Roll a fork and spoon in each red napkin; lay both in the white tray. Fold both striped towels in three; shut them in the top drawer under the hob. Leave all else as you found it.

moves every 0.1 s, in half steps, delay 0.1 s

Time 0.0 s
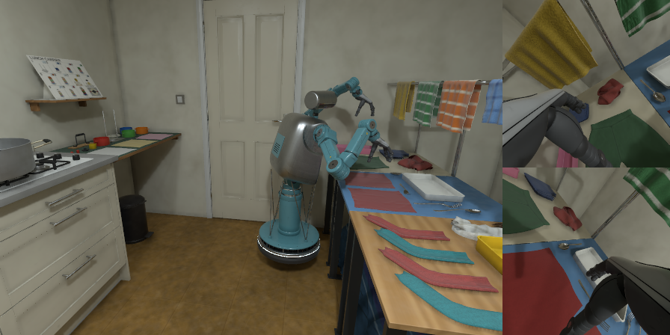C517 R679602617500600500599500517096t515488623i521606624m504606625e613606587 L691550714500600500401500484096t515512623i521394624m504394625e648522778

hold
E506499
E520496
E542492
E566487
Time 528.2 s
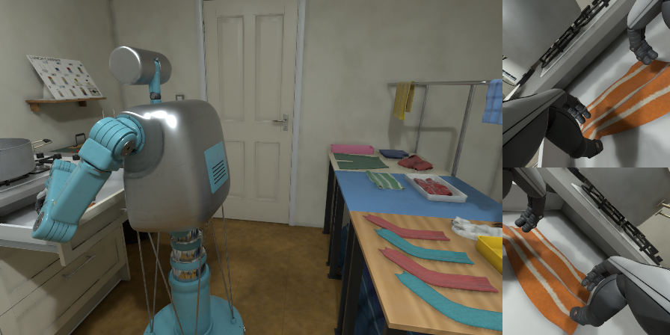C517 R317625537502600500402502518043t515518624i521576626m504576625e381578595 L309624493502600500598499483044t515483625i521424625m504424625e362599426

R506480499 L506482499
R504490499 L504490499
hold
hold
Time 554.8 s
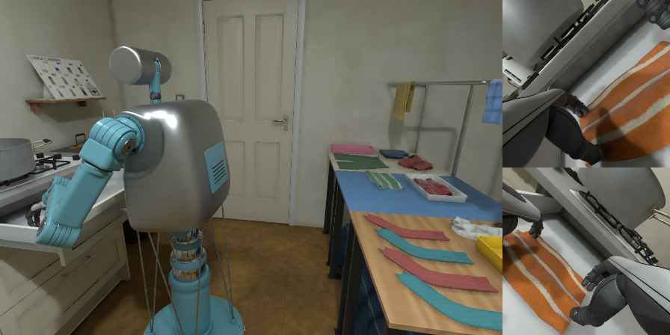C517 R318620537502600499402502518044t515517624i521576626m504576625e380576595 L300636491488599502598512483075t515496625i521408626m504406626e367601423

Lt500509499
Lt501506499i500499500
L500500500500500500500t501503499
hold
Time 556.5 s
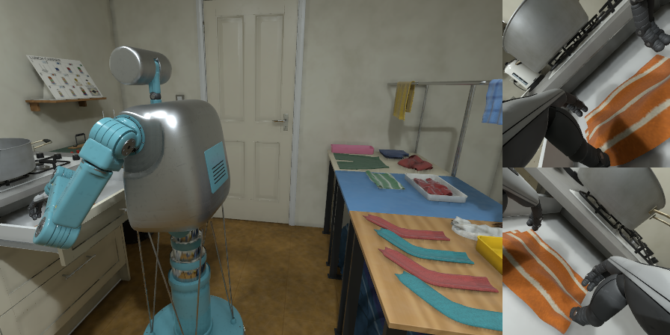C517 R318620537502600499402502518044t515517624i521576626m504576625e380576595 L305626491488599503598512483083t516502624i521404625m504404626e366601422

L502462510
L502470508
L501482506
hold
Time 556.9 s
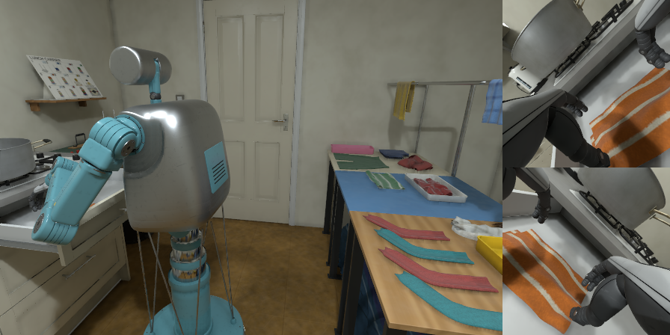C517 R318620537502600499402502518044t515517624i521576626m504576625e380576595 L305618493488599503598512483083t516502624i521404625m504404626e364600425

hold
L500500500
hold
R500498500i500501500m500501500 L498498502t500496500i500503500m500503500
R497488505 L497488505500500498500t500490500i500508500m500508500
R492474510500502500500 L495478507499502496500t500487500i500511500m500512500
R487458515 L492464512499502494500t499488500i500511500m500512500
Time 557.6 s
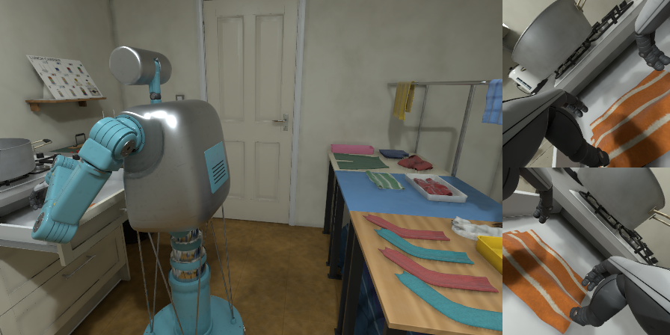C517 R318619537502600500402502518044t515517624i521577626m504577625e380576595 L305617494488599502598512483076t516498624i521407626m504407626e362599426

R484448518500504500500 L489454517498504490500t499489500i500511500m500512500e463474527
R484446520500504500500 L488450521498504490500t500498500i500501500m500501500
R484444520500504500500 L488450519498504490500t501492499i500505499m500502499
R484444520 L490450519498504490500t500498500i500504500m500503500
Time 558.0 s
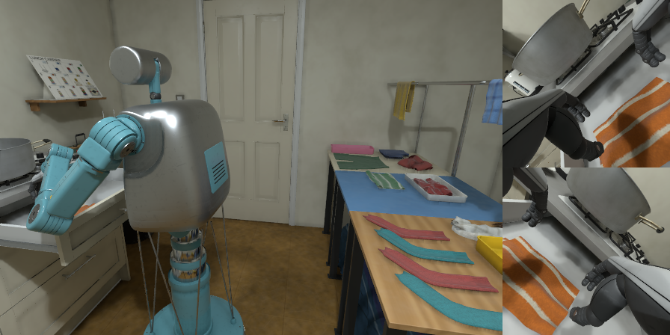C517 R315609541502600499402502520045t515517624i521577626m504577625e378571597 L303608497494600501598506480051t515485624i521419626m504420626e356595431

R484446518500504500500 L490452519498504492500t500497500i500504500m500504500
R487458515 L491462514498502492500t500491499i500508499m500507499
R492470510 L492472510t500499500i500501500m500501500
R495484505 L497486505t500502500
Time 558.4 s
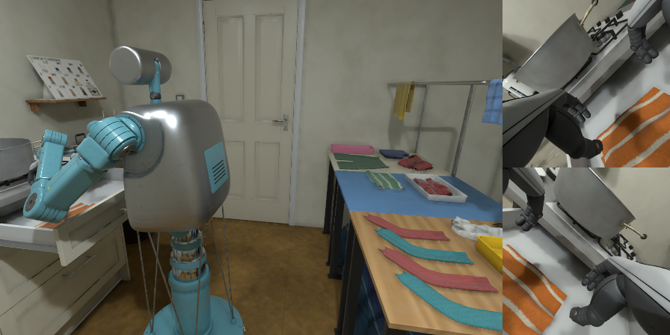C517 R312599544502600499403502522045t515517624i521577626m504577625e376566598 L301598500501600500598499478043t515481624i521424625m504423625e350589438

L500496502
hold
R500500500
hold
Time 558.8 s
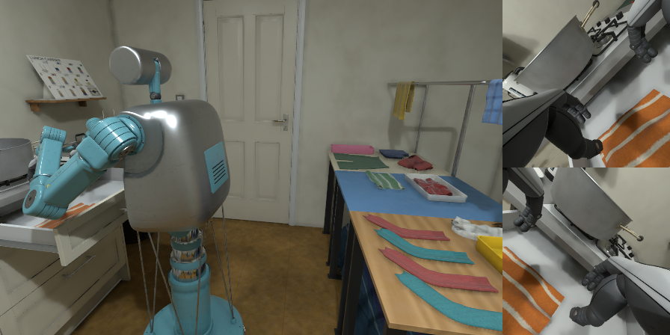C517 R311596545502600499403502523045t515517624i521577626m504577625e376565598 L301596501501600500598499478045t515483624i521424625m504423625e349588440

hold
hold
L498500498
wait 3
B499500502
B497499507
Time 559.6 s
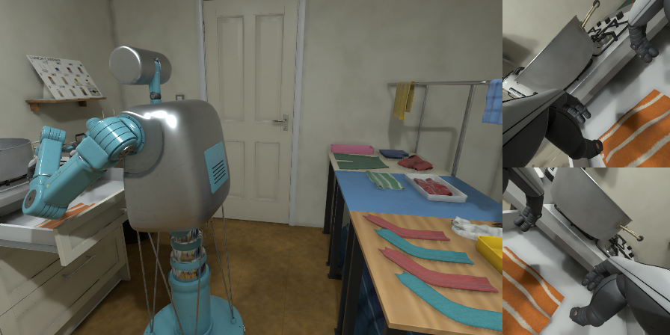C517 R311596545502600499403502522045t515517624i521577626m504577625e376565598 L301596501501600500598499478045t515483624i521424625m504423625e349588439

L500500500 B494497513
B491496520
B488495526
B486493532
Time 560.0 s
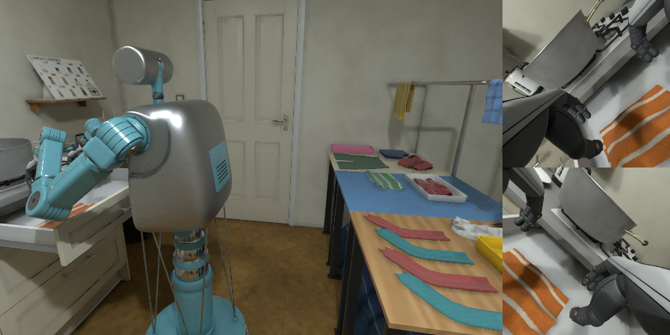C517 R312597540502600499402502518045t515517624i521577626m504577625e375565596 L304597495501600500598499483045t515483624i521424625m504423625e353588437

B483492539
B480491545
B478490550
B476488554
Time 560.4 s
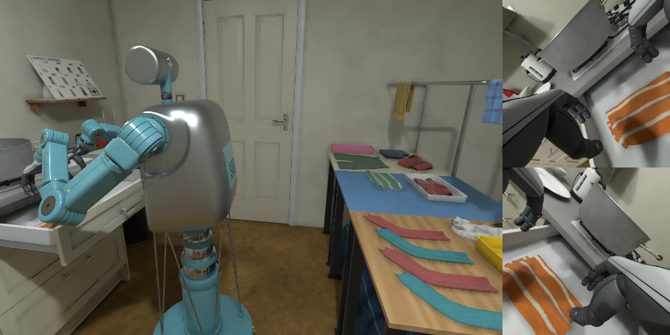C517 R316597525502600500400502505045t515517624i521577626m504577625e371565590 L313597480501600500600499495045t515483624i521424625m504423625e368588429

B474487559
B472486564
B470486568
B469485572
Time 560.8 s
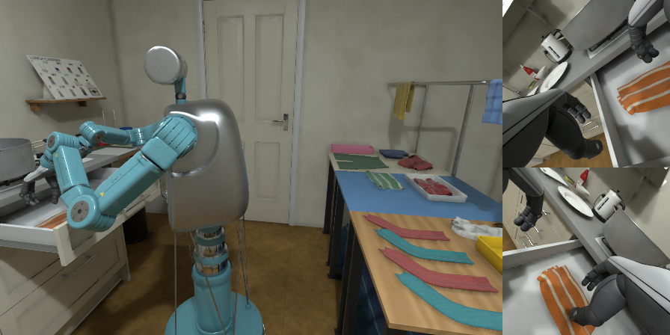C517 R325597505502600500401502486045t515517624i521577626m504577625e367565580 L331597460501600500599499514045t515483624i521424625m504423625e394588421

B468484575
B467483577
B465482579
B465482581
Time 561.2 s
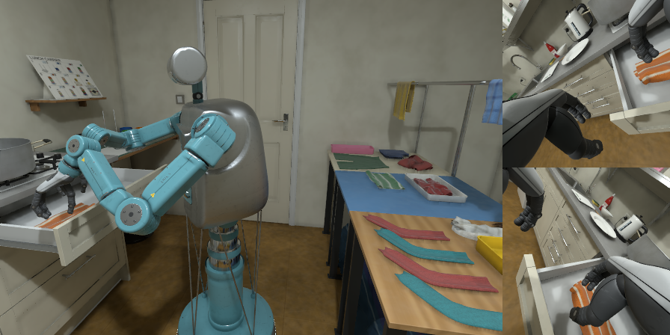C517 R340597483502600501407502463045t515517624i521577626m504577625e364565565 L357597441501600501593499537045t515483624i521424625m504423625e427588417

B464482582
B464482582
B464482582
B465482582
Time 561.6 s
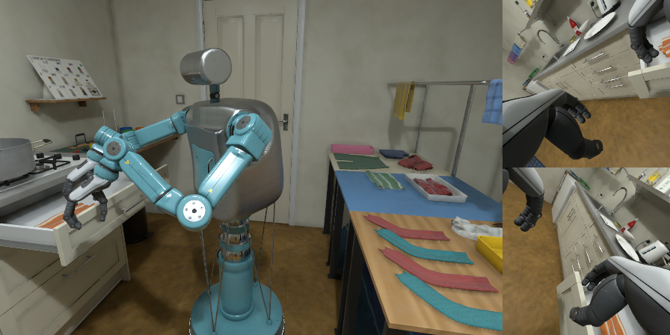C517 R364596464502600501419502441045t515517624i521577626m504577625e365565550 L390597427501600501580499559045t515483624i521424625m504423625e464588422

B465482581
B466482579
B467483577
B467484575
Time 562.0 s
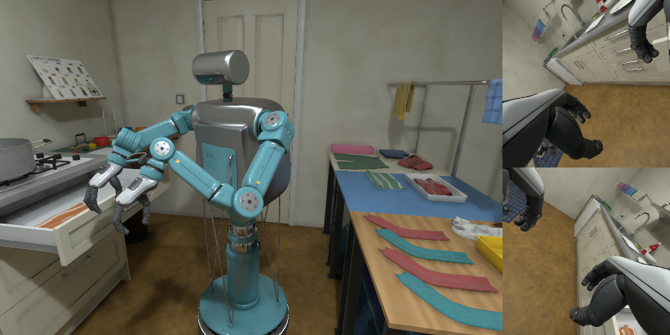C517 R390596452501600501436502423045t515517624i521577626m504577625e370565535 L424596423500600501563499577045t515483624i521424625m504423625e497588436

B468484572
B470485568
B473486564
B474487559
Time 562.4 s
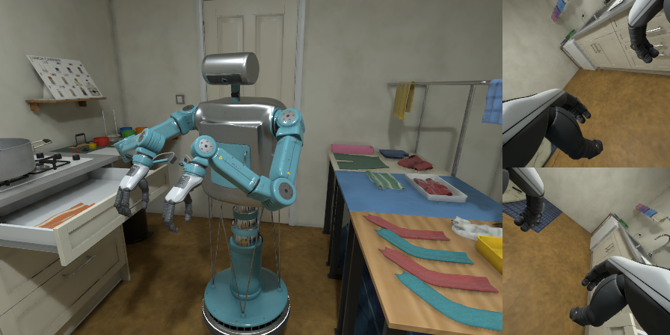C517 R415596447501600502455502411045t515517624i521577626m504577625e378565524 L455596426500600501545499589045t515483624i521424625m504423625e524588455

B476489555
B478490550
B481491544
B483492538
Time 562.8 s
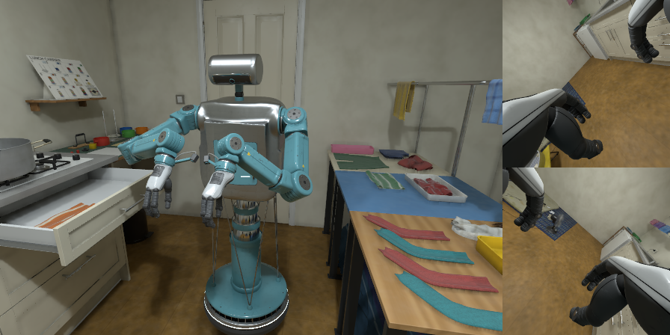C517 R434596446501600502470502405045t515517624i521577626m504577625e385565516 L477596433500600501529499596045t515483624i521424625m504423625e540588474

B485493533
B488495527
B491496520
B494497513
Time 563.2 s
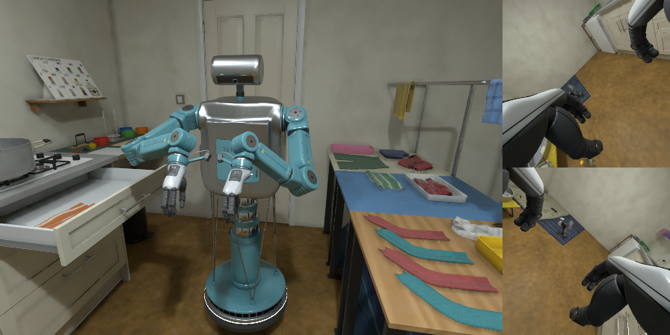C517 R445596448501600502480502402045t515517624i521577626m504577625e390565512 L489596439500600501520499598045t515483624i521424625m504423625e549588487

B497499507
B499501504
B499503506
B498506512
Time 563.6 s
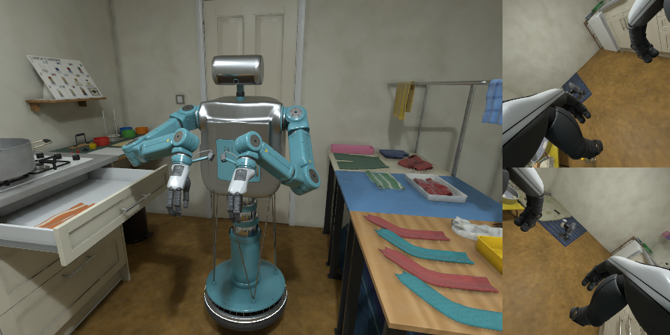C517 R448597448501600502482502402045t515517624i521577626m504577625e392565511 L492597440500600501518499598045t515483624i521424625m504423625e551588490

B497510519
B495513526
B494516533
B492519539
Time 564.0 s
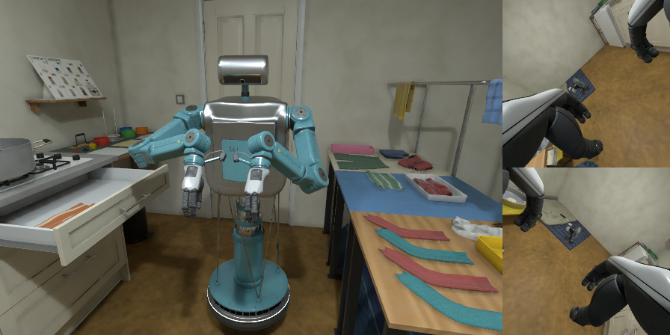C517 R461597446501600502488502401045t515517624i521577626m504577625e400565506 L506597440500600501511499599045t515483624i521424625m504423625e560588494

B491522544
B490524550
B489526555
B488529559
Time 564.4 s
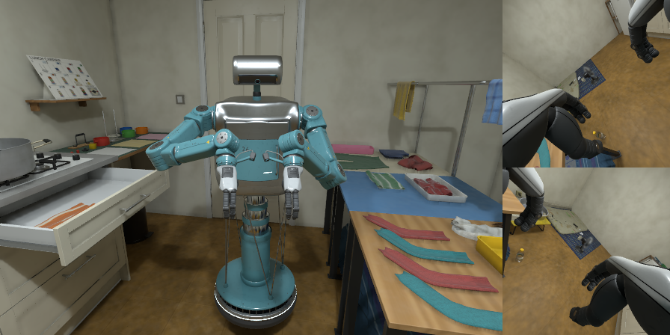C517 R491597445500600502503502400045t515517624i521577626m504577625e420565496 L536597446500600501497499600045t515483624i521424625m504423625e581588506

B487531564
B486533568
B486535572
B485536575
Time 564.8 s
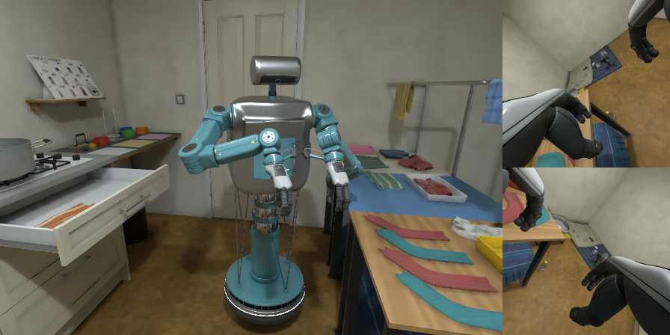C517 R533597451500600502523502403045t515517624i521577626m504577625e452565487 L577597461500600501477499597045t515483624i521424625m504423625e607588528

B484537577
B483538579
B483539581
B483539582
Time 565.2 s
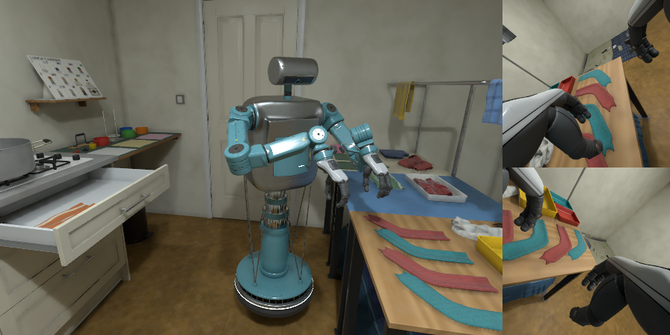C517 R579597469499600502546502411045t515517624i521577626m504577625e492565484 L620597490499600501454499589045t515483624i521424625m504423625e633588561

B483540582
B483540582
B483539581
B483538580
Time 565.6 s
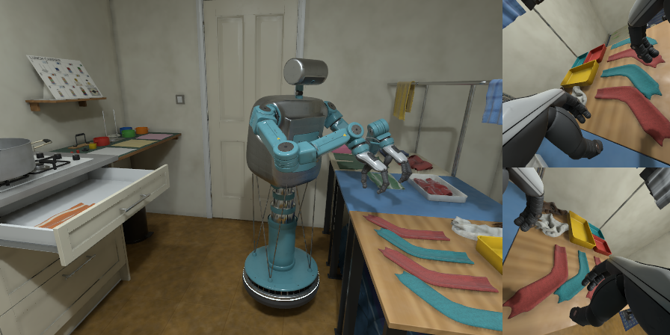C517 R623597500499600502567502426045t515517624i521577626m504577625e534565492 L656597530499600501433499574045t515483624i521424625m504423625e651588602

B483538579
B484537577
B485536574
B486534570
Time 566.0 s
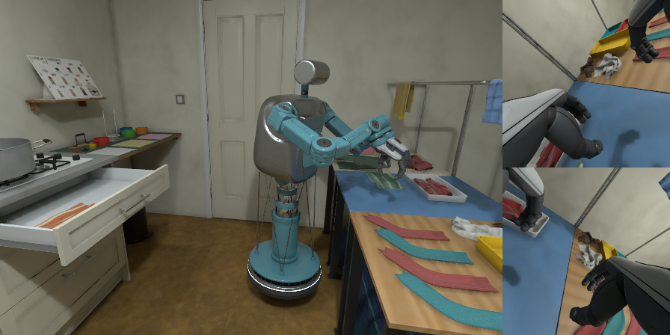C517 R655596538498600501583502444045t515517624i521577626m504577625e571565509 L680597576499600500417499556045t515483624i521424625m504423625e658588645

B486532566
B487530562
B489528558
B490526553
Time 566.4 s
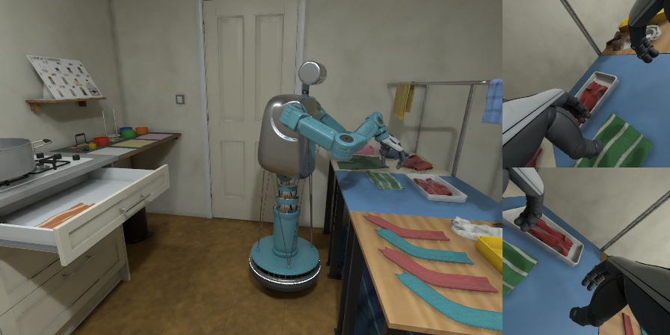C517 R674596575498600501592502462045t515517624i521577626m504577625e599565531 L691596617499600500407499538045t515483624i521424625m504423625e655588682

B491523548
B492520542
B493518536
B494515530
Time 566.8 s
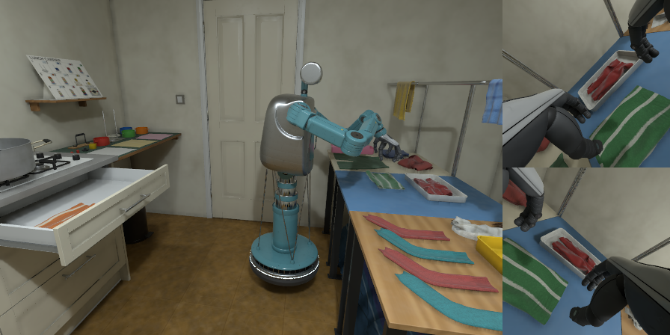C517 R683596603498600501597502476045t515517624i521577626m504577625e616565550 L694596647499600500403499524045t515483624i521424625m504423625e648588707

B496511524
B497508517
B498505510
hold
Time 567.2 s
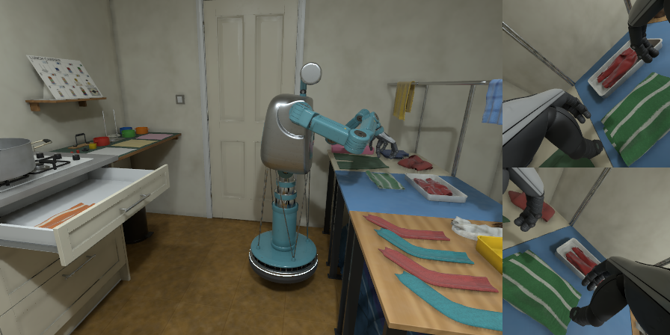C517 R686597617498600500598502482045t515517624i521577626m504577625e623565560 L694597661499600500402499518045t515483624i521424625m504423625e643588720

hold
hold
R501514496 L501514496
R503528493 L501528494
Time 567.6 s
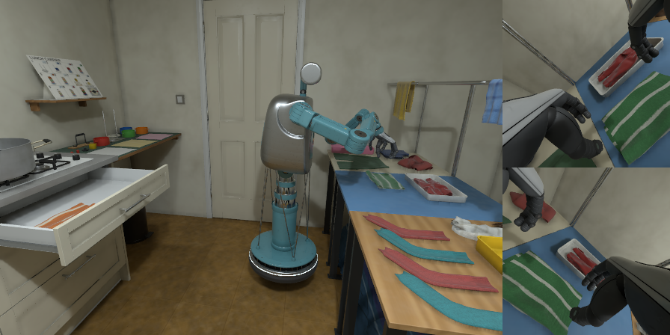C517 R686597617498600501598502482045t515517624i521577626m504577625e623565561 L694597661499600500402499517045t515483624i521424625m504423625e643588721

R506546487500498500500 L500546488500498500500
R507558484 L502558486
R505566483500496500500 L501564484500498500500e484516503
R507564483 L501566484500498500500e493506509
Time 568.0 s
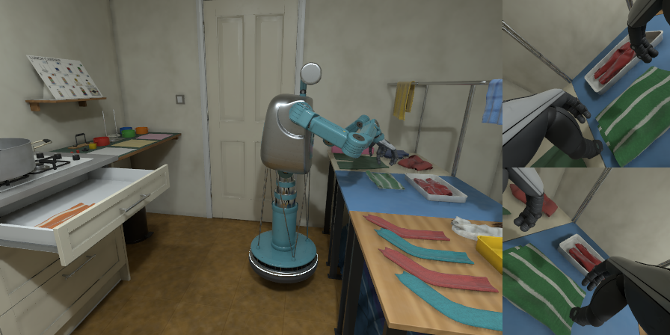C517 R687607614498600501599502483045t515517624i521577626m504577625e620569560 L694607659499600500401499516045t515483624i521424625m504423625e640591721

R507564483 L501564484500496500500e493506507
R507562483500498500500 L502562486
R506552487 L502552487
R505538491 L500538490500498500500
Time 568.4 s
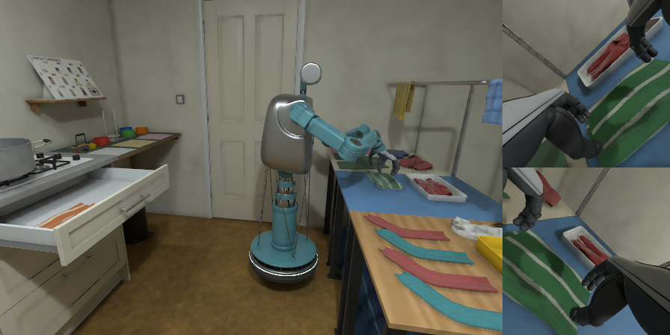C517 R688620611498600500599502486045t515517624i521577626m504577625e617574559 L694620656498600501401498514045t515483624i521424625m504423625e638593721

R501520496 L501520494
L500506498
hold
R500500500500498500500
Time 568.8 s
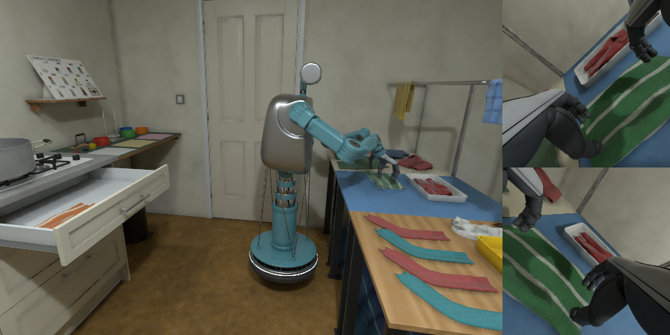C517 R689624610498600500599502486045t515517624i521577626m504577625e615576559 L694624654498600501401498513045t515483624i521424625m504423625e637594720

R500500500
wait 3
L500500502
hold
hold
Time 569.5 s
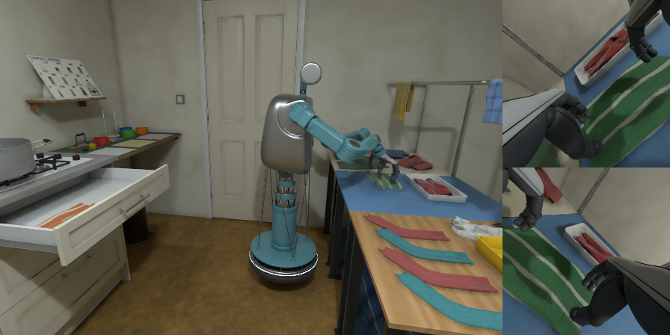C517 R689624610498600500599502487045t515517624i521577626m504577625e615576559 L694624655498600501401498513045t515483624i521424625m504423625e637594720

hold
R500506500 L500504500
R500512500 L500512500
R500520500 L500520498
R502524498 L500524498
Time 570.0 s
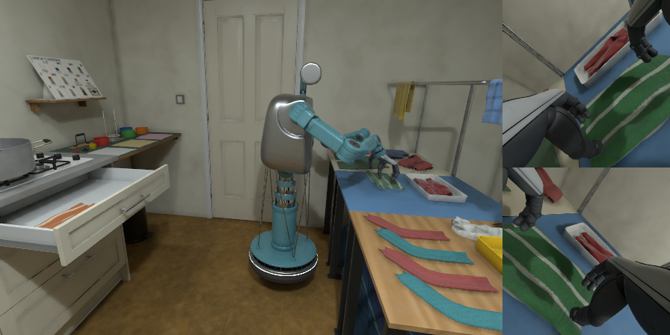C517 R689625610498600500599502487045t515517624i521577626m504577625e615576559 L694625655498600501401498513045t515483624i521424625m504423625e636595720

R502526498 L502524498
R502526498 L502526498
R500526498e498504502 L500526498
R500526500 L500526498
